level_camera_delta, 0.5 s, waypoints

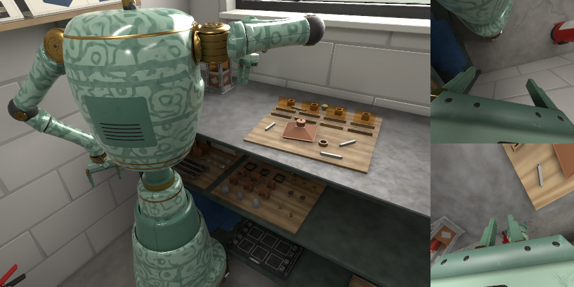R 89 450 1178, -15 98 -10, 58 1 -81, 26. L -559 851 1049, -1 100 1, -91 0 -42, 110. Base. Camera 1497, -3 54 84, 100 6 0

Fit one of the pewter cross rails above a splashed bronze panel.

R661546389503512492500 L500500500 B500500500
